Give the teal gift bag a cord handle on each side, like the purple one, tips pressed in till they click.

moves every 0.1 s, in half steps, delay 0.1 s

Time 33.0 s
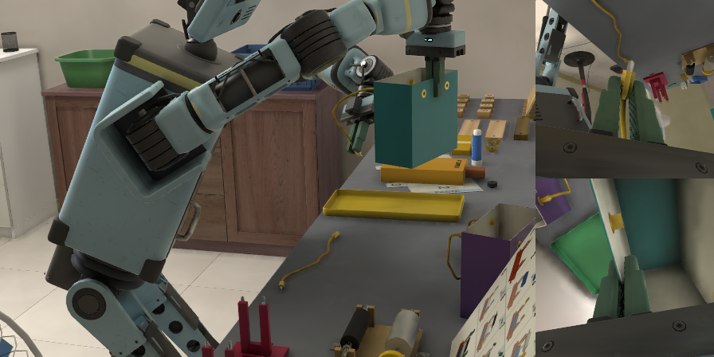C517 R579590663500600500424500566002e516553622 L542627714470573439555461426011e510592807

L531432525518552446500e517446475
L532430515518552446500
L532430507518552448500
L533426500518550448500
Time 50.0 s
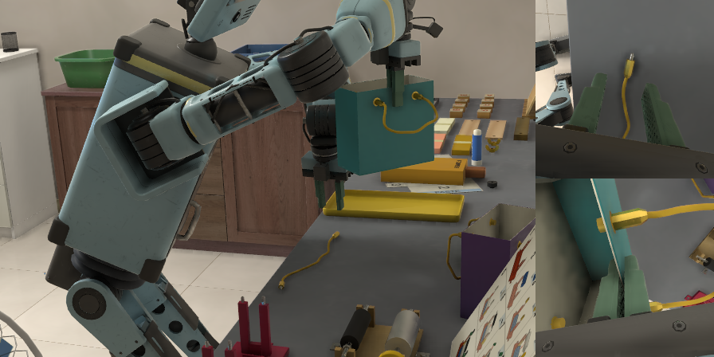C517 R558591654500600500551500414002e515559595 L528663706506599513589500454036e531586771

R503492495500478500500 L504514491
L501504498498500500500
hold
R500498500500500500500
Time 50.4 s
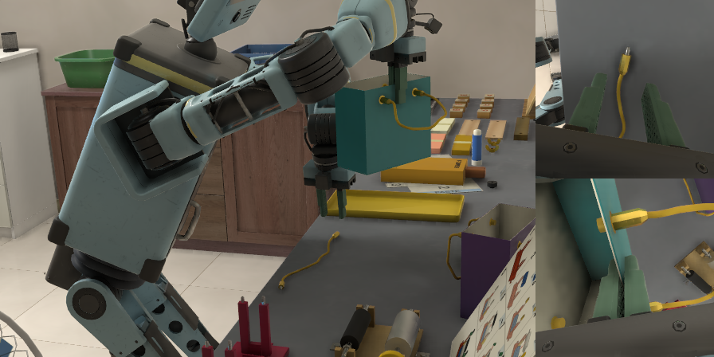C517 R559590653500600500559500419002e515560595 L528665705507599512589500454036e532587770

hold
L500500500500500500492
L500510500
L500524502
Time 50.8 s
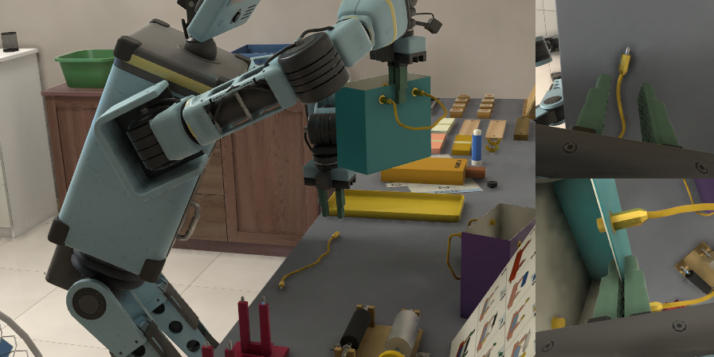C517 R559590653500600500559500419002e515559595 L528666705507599512589500454028e532588770

L500536502
L500544502
L500540502
L501534504
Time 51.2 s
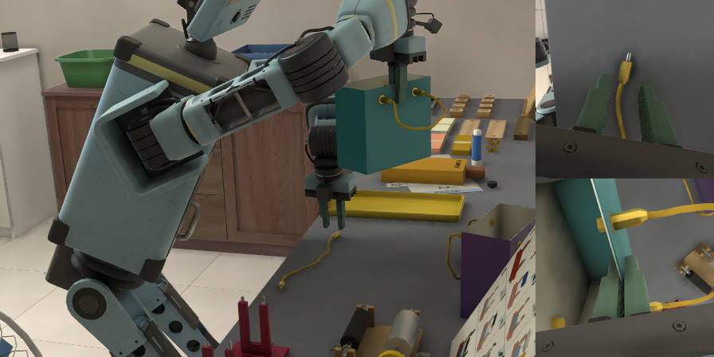C517 R559590653500600500559500419002e515559595 L529674705506599513589500454028e532592770

L501526504
L500522502
L500512500
L500506500
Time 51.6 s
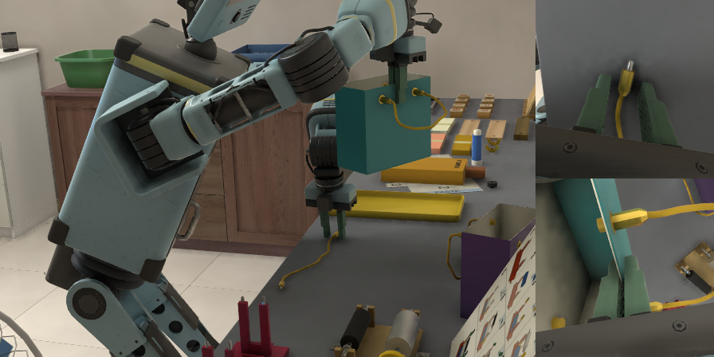C517 R559590653500600500559500419002e515559595 L529679706507599512589500454028e532596769

hold
hold
L500500500500500500472
hold
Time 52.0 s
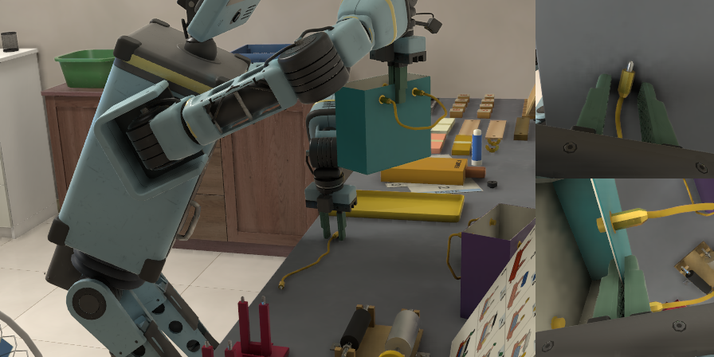C517 R559590653500600500559500419002e515559595 L529679706507599512589500454027e532596769

hold
hold
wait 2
L500484500
L500464500e500472500
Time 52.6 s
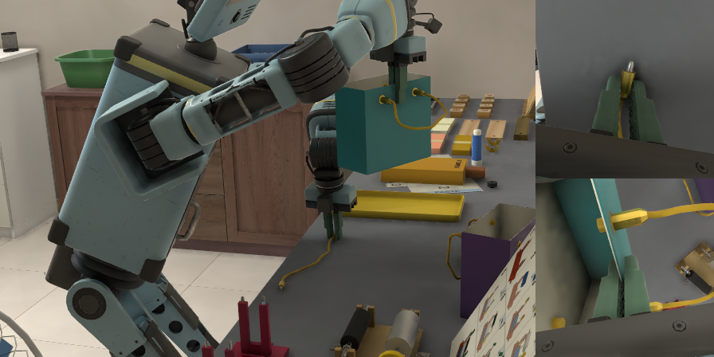C517 R559590653500600500559500419002e515559595 L529679706507599512589500454011e532596769

L500442502
L500426502
L500412502
L500404502
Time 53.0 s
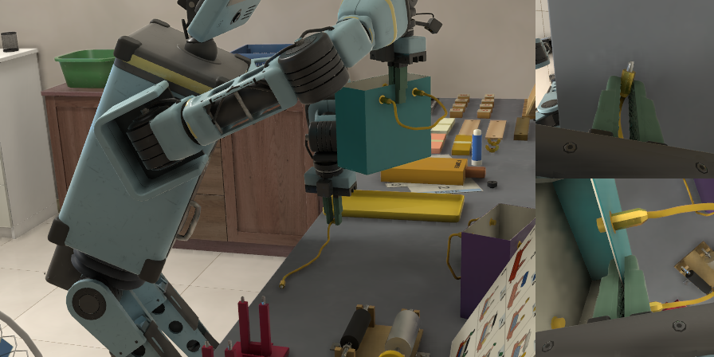C517 R559590653500600500559500419002e515559595 L529665706507599512589500454011e531586772

L500400500e488436509
L500400500502502500500
L500406500504512501500
L500414498505524503500
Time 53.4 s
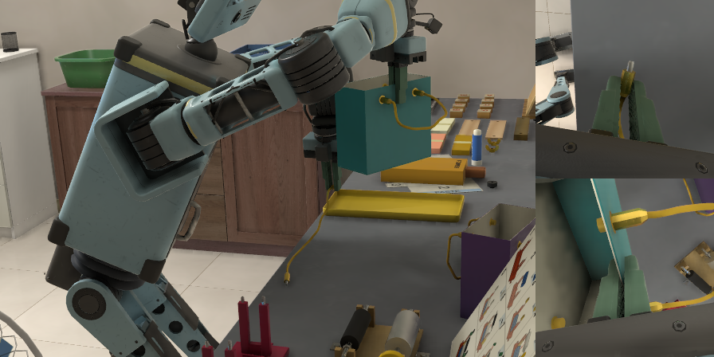C517 R559590653500600500559500419002e515560595 L529644706507599513588500453011e528573774

L501422496507544502500
L500428492507562502500
L498430490509570504500
L500430490509572504500e491466490
